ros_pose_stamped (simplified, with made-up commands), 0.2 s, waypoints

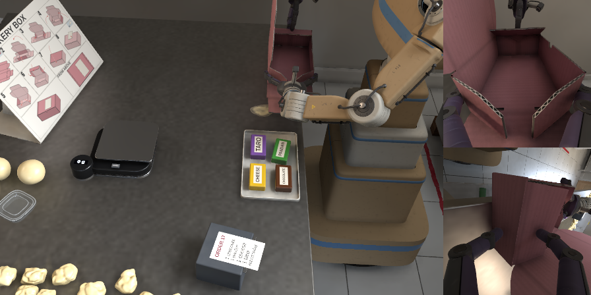R 361 -186 72, 13 71 -69, -8 71 70, 50, tips 0 -30 146, 0 37 149. L 367 28 34, -1 -97 -22, -100 1 0, 126, tips 0 84 140, 0 -80 142. Base. Camera 538 1418 1114, 3 -69 -72, -100 -5 2
right_pose: {position: {x: 0.3613, y: -0.1861, z: 0.0725}, orientation: {x: -0.013, y: 0.920, z: 0.383, w: 0.074}}
right_gripper: {position: 0.0502}
right_thumb: {thumb_x: 0.0000, thumb_y: -0.0297, thumb_z: 0.1458}
right_index: {index_x: 0.0000, index_y: 0.0371, index_z: 0.1488}
left_pose: {position: {x: 0.3667, y: 0.0285, z: 0.0345}, orientation: {x: 0.550, y: -0.556, z: 0.438, w: 0.443}}
left_gripper: {position: 0.1261}
left_thumb: {thumb_x: 0.0000, thumb_y: 0.0841, thumb_z: 0.1396}
left_index: {index_x: 0.0000, index_y: -0.0801, index_z: 0.1417}
base: {forward: 0.0000, left: 0.0000, turn_left: 0.000}

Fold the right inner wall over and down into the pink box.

right_pose: {position: {x: 0.3613, y: -0.1858, z: 0.0715}, orientation: {x: -0.013, y: 0.921, z: 0.381, w: 0.075}}
right_gripper: {position: 0.0349}
right_thumb: {thumb_x: 0.0000, thumb_y: -0.0294, thumb_z: 0.1459}
right_index: {index_x: 0.0000, index_y: 0.0314, index_z: 0.1476}
left_pose: {position: {x: 0.3660, y: 0.0268, z: 0.0343}, orientation: {x: 0.549, y: -0.557, z: 0.438, w: 0.444}}
left_thumb: {thumb_x: 0.0000, thumb_y: 0.0851, thumb_z: 0.1396}
left_index: {index_x: 0.0000, index_y: -0.0811, index_z: 0.1417}
base: {forward: 0.0000, left: 0.0001, turn_left: 0.000}
